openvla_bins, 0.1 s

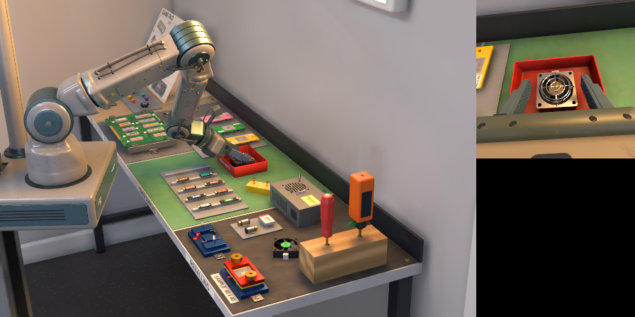R 5 -16 2237, 78 36 51, 39 37 -85, 73. Base. Camera 943, -3 -91 -41

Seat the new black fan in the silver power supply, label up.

128 126 118 127 129 130 185 128 128 128
